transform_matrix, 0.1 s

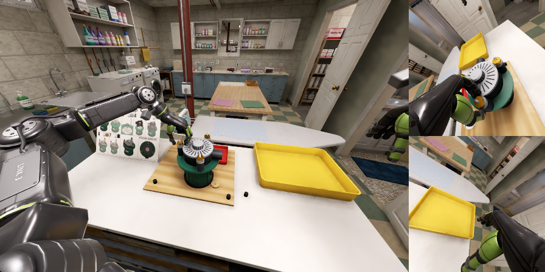R 577 -240 1209, -1 0 -100, 100 -4 -1, 96, tips 15 -12 123, 21 106 124, 4 106 125, -13 107 122, -28 104 102. L 479 362 1079, 0 1 -100, -56 83 1, 33, tips 15 -23 124, 24 -71 126, 6 -71 125, -10 -40 66, -21 -39 60. Base. Camera 101 41 1425, 74 39 -55, 47 -88 0
right matrix: 0.037 0.999 -0.006 0.577 0.999 -0.037 -0.001 -0.240 -0.001 -0.006 -1.000 1.209; gripper: 0.096; thumb: 0.015 -0.012 0.123; index: 0.021 0.106 0.124; middle: 0.004 0.106 0.125; ring: -0.013 0.107 0.122; little: -0.028 0.104 0.102
left matrix: -0.828 -0.561 0.000 0.479 -0.561 0.828 0.015 0.362 -0.008 0.012 -1.000 1.079; gripper: 0.033; thumb: 0.015 -0.023 0.124; index: 0.024 -0.071 0.126; middle: 0.006 -0.071 0.125; ring: -0.010 -0.040 0.066; little: -0.021 -0.039 0.060
base: 0.000 0.000 0.000

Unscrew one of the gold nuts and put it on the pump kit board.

right matrix: 0.036 0.999 -0.007 0.578 0.999 -0.036 -0.002 -0.239 -0.002 -0.007 -1.000 1.209
left matrix: -0.945 -0.328 -0.003 0.480 -0.328 0.945 0.003 0.362 0.002 0.003 -1.000 1.078; gripper: 0.011; thumb: 0.015 -0.035 0.124; index: 0.024 -0.059 0.126; middle: 0.006 -0.060 0.126
